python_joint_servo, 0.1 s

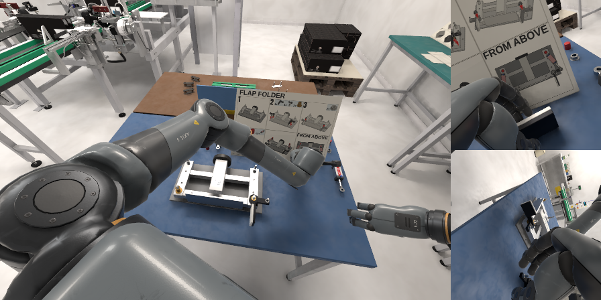R joints 97 88 -136 116 -7 28 23, 474 -196 156, 47 18 -86, -38 93 -1, 28, tips 17 24 123, 26 70 125, 6 69 124, -13 41 67. L joints 74 24 -104 74 38 -58 131, 664 -10 34, 11 -21 -97, -87 -50 0, 34, tips 17 -22 123, 26 -72 124, 6 -72 124, -13 -40 67. Torso joints 758. Base. Head 31 49. Camera 117 40 660, 56 34 -76, 52 -86 0
right.servo_j([1.698, 1.542, -2.375, 2.019, -0.128, 0.485, 0.398])
right.gripper.move(0.028)
right.move_thumb(0.017, 0.024, 0.123)
right.move_index(0.026, 0.070, 0.125)
right.move_middle(0.006, 0.069, 0.124)
right.move_ring(-0.013, 0.041, 0.067)
left.servo_j([1.292, 0.412, -1.823, 1.296, 0.658, -1.006, 2.281])
left.gripper.move(0.034)
left.move_thumb(0.017, -0.022, 0.123)
left.move_index(0.026, -0.072, 0.124)
left.move_middle(0.006, -0.072, 0.124)
left.move_ring(-0.013, -0.040, 0.067)
torso.move(0.758)
base.move(0.000, 0.000, 0.000)
head.move(0.542, 0.856)

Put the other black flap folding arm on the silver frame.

right.move_thumb(0.017, 0.024, 0.124)
left.gripper.move(0.027)
left.move_thumb(0.017, -0.027, 0.123)
left.move_index(0.026, -0.068, 0.124)
left.move_middle(0.006, -0.067, 0.124)
left.move_ring(-0.013, -0.041, 0.066)
